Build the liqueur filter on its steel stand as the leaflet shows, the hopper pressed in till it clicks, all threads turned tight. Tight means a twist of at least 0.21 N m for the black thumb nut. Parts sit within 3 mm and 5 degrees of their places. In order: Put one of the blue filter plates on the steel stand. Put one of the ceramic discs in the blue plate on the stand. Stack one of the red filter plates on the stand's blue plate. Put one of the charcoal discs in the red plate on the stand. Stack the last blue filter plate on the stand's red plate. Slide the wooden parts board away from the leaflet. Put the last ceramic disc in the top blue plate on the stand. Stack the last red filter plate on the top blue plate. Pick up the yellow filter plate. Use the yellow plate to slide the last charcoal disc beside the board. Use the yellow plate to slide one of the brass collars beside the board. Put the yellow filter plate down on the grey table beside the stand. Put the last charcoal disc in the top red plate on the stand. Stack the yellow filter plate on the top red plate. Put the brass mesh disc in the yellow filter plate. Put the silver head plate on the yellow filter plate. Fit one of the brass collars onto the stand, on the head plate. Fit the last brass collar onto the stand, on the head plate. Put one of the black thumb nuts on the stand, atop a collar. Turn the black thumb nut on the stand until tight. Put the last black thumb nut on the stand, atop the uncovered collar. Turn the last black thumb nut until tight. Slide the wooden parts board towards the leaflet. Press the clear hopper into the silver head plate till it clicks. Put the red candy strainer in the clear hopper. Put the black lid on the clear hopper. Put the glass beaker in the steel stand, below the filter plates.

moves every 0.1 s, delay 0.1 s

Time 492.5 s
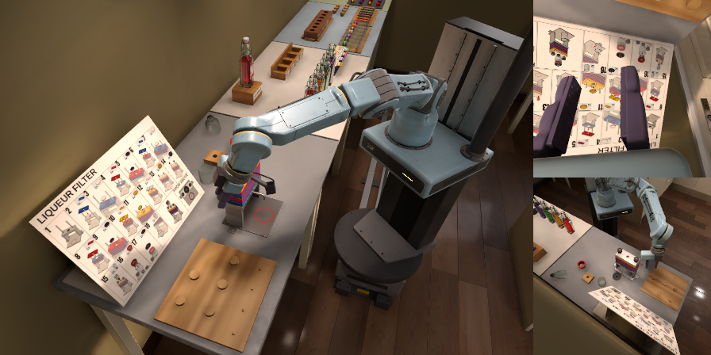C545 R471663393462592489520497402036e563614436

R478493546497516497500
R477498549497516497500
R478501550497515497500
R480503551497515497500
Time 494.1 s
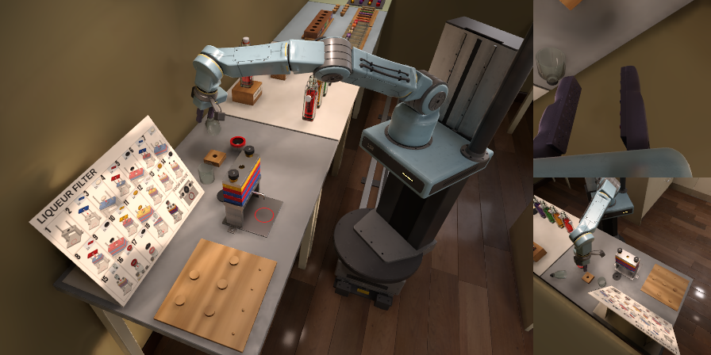C545 R448665483473596507432486428036e543609470

R500513552499516499500
R499518550499516500500
R498525547499516500500
R496531541499516500500
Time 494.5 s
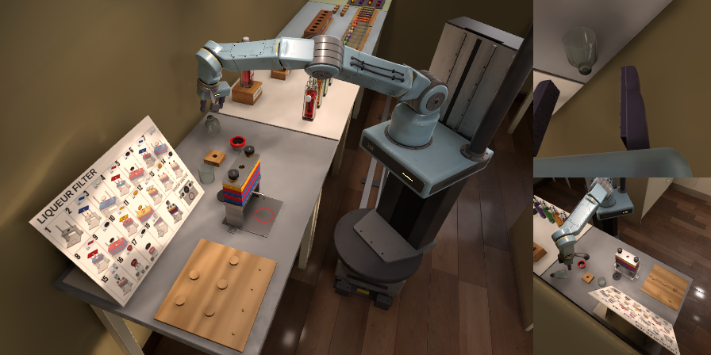C545 R447670503475596511418486445056e539611479

R493539535499516500500
R492543528500515501500
R493535517500511501500
R495525507500508501500
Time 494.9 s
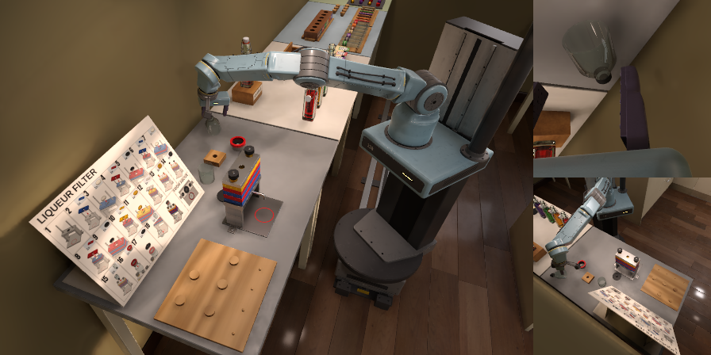C545 R444686519479596515407485466067e532623487

R498513503500505500500
R499505501
R500500500
hold
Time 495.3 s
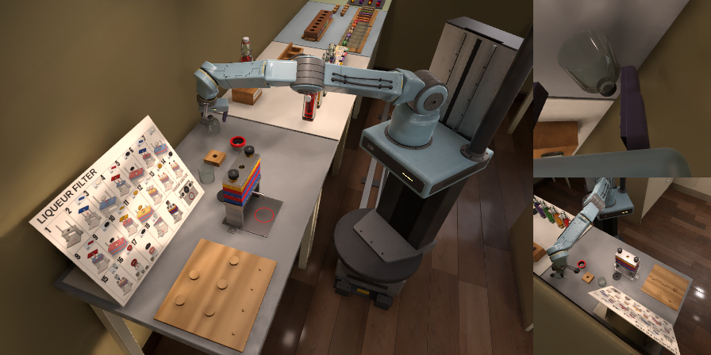C545 R443693521480596517405485474067e530629489

hold
R501499503503500501500
R501499508507501502500e502501488
R502501512512501504500e502505479
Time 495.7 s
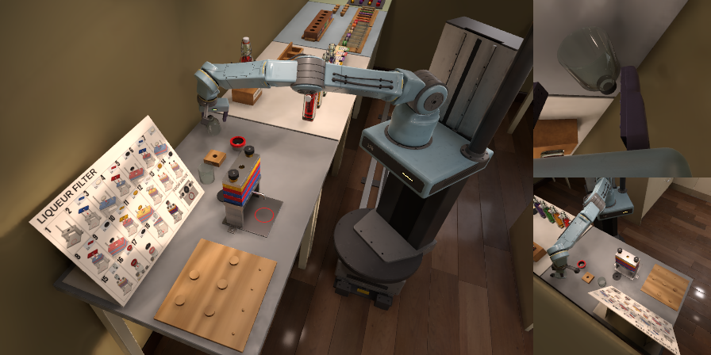C545 R443693521479596519405485473067e530629488

R501504516517502505500e503509476
R499506516519503505500e502517477
R497509513519503505500
R496513508514501504500
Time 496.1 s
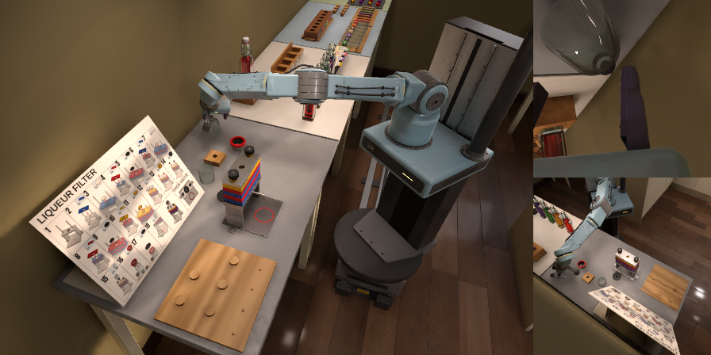C545 R443695528473586543405484473067e531633479

R496515504508501502500
R497517503504501501500
R497518500
R497516499
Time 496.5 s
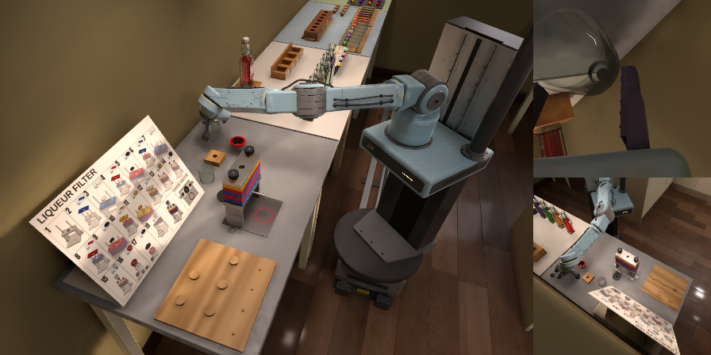C545 R442701530472580553405485472067e531643475

R498513500500500500483
R499508500
hold
hold
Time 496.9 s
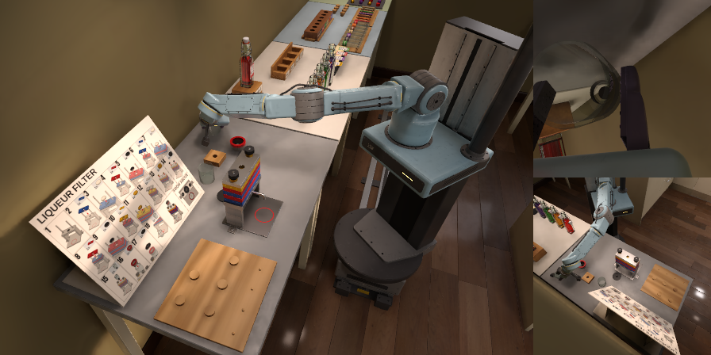C545 R441707530471580553405485472055e530647477

hold
hold
R500499499499500500495
R503492496499500501500
R506484492497501503500
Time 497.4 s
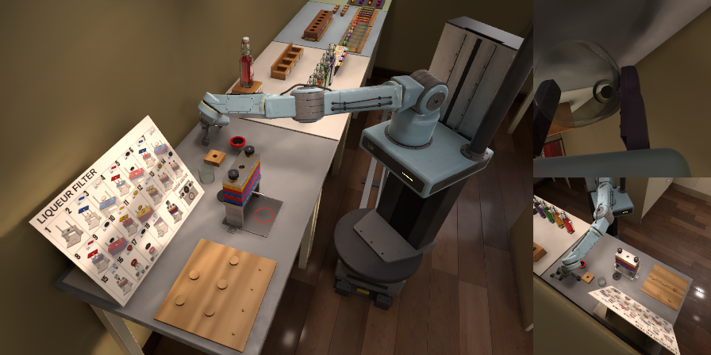C545 R441707530471580553405484472054e530647477

R510476477492504508500
R514473465486508512500
R516470458483509514500
R516470459483509513500
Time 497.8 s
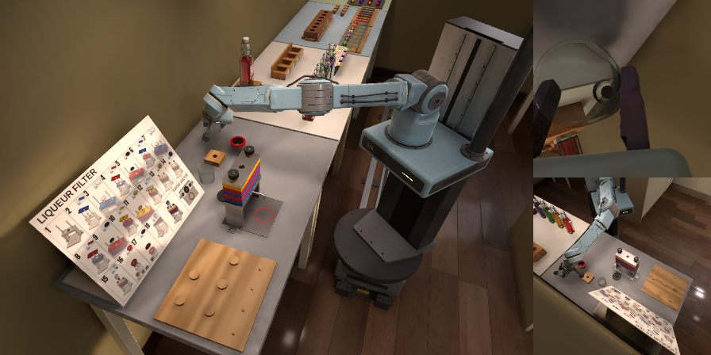C545 R445697521465582545406471481054e535633467

R515469458482509513500
R514469459482509512500
R515468459481509511500e526460486
R515468459480509510500e526463489
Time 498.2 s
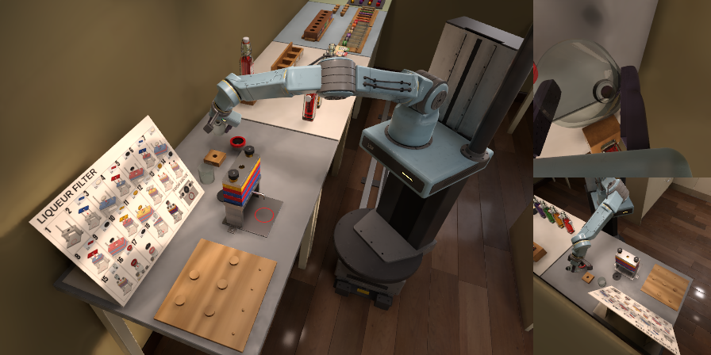C545 R451686505455584530412453501054e546614458

R514469459480509509500
R514469460480508508500
R515467458479508507500
R515467458478508506500
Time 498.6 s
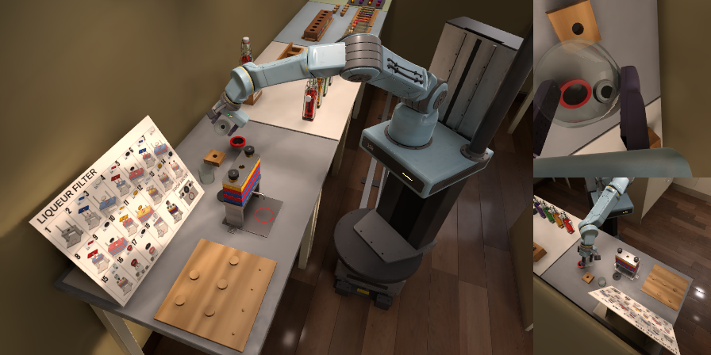C545 R459670485445583509423445531054e558598454

R514469459479508505500
R515468458478508505500
R515470458478508504500
R515470456477507503500
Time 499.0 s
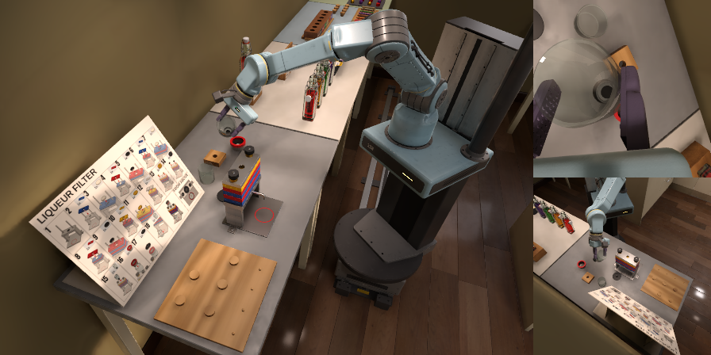C545 R466656467438578490432454557054e570585453

R516474456478506502500e524483498
R517476454477506501500
R517486452477506500500
R516497455478505499500
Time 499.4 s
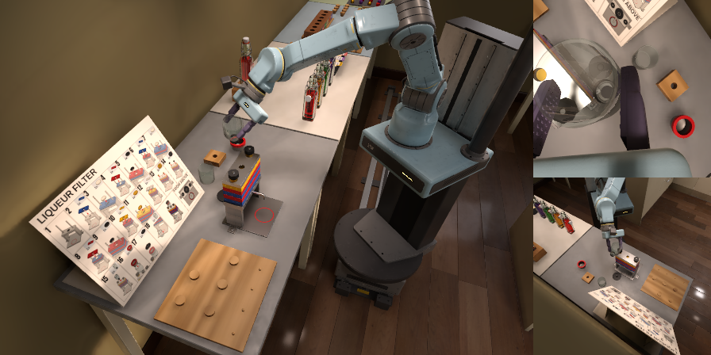C545 R473644447434570471440476576054e581577453

R511510471482504499500
R505517486487502499500
R501513497494501500500
hold
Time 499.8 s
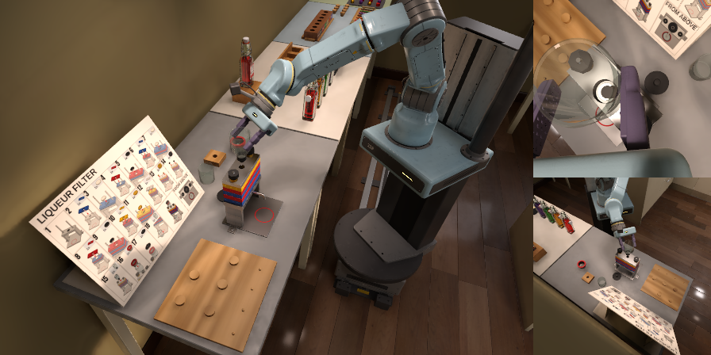C545 R478647434433561457445499583054e583576452

hold
hold
hold
hold
